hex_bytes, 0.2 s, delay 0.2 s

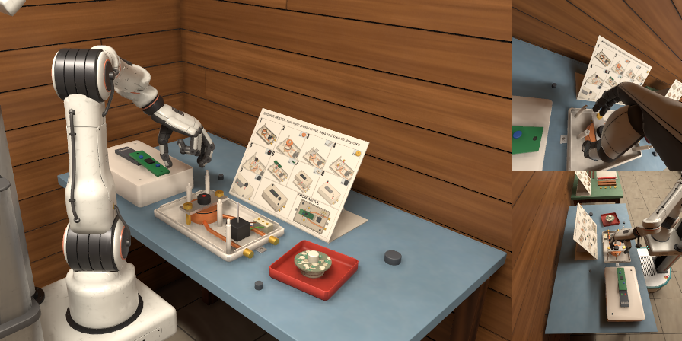R -206 627 1468, 0 100 2, 98 0 22, 75, tips 22 21 176, 33 116 178, 9 118 178, -14 57 94, -30 55 84. Base. Camera 787, 1 41 91, 100 -2 0

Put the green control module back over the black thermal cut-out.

96475581E81B8276E48CA80183F7FA8007D37FA8007E97FA800800800800800800800800800
